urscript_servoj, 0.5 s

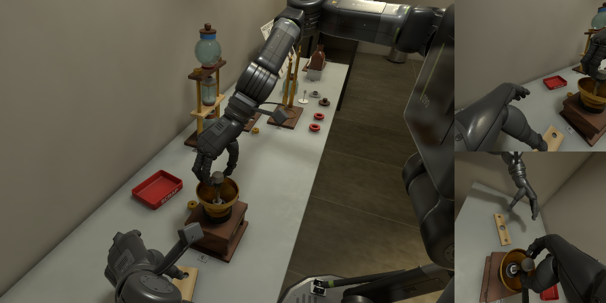R joints 94 20 -109 101 62 -43 46, 455 49 211, 0 -1 -100, 65 76 -1, 40, tips 15 19 124, 24 75 125, 6 74 125, -10 40 66, -21 39 60. L joints 24 38 -13 82 84 -62 -14, 519 253 163, -5 -56 -83, -92 34 -17, 96, tips 15 12 123, 21 -106 124, 4 -106 125, -13 -107 122, -28 -104 102. Torso joints 333. Base. Camera 311 547 650, 20 -79 -58, -97 -26 2
servoj([1.6328, 0.3515, -1.9006, 1.7541, 1.0875, -0.7468, 0.7951]) # right
rq_move(148) # right
set_thumb([0.015, 0.019, 0.124]) # right
set_index([0.024, 0.075, 0.125]) # right
set_middle([0.006, 0.074, 0.125]) # right
set_ring([-0.010, 0.040, 0.066]) # right
set_little([-0.021, 0.039, 0.060]) # right
servoj([0.4261, 0.6687, -0.2210, 1.4385, 1.4652, -1.0809, -0.2510]) # left
rq_move(0) # left
set_thumb([0.015, 0.012, 0.123]) # left
set_index([0.021, -0.106, 0.124]) # left
set_middle([0.004, -0.106, 0.125]) # left
set_ring([-0.013, -0.107, 0.122]) # left
set_little([-0.028, -0.104, 0.102]) # left
set_torso([0.333])
set_base([0.000, 0.000, 0.0000])

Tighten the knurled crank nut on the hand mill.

servoj([1.5092, 0.3600, -1.7108, 1.5094, 1.7884, -0.8077, -0.4797]) # right
rq_move(149) # right
set_little([-0.021, 0.039, 0.059]) # right
servoj([0.4297, 0.6746, -0.2195, 1.4520, 1.4637, -1.0858, -0.2353]) # left
set_torso([0.328])
set_base([0.000, 0.000, -0.0001])
